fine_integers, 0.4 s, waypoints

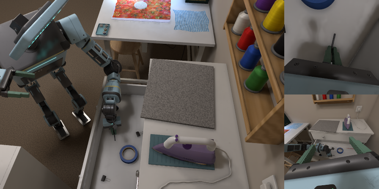R 434 -111 617, 53 79 -31, 85 -51 15, 110. L 569 153 17, 26 -14 -96, -49 -87 0, 6. Camera 1160 -105 1333, -44 37 -82, 64 77 0
43396,-11062,61716,-18729,-12045,-14775,11000,56916,15280,1661,29344,-7699,4409,583

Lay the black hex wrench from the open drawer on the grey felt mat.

43372,-11073,61729,-18725,-12045,-14778,11000,56940,15333,6302,29345,-7682,4446,0
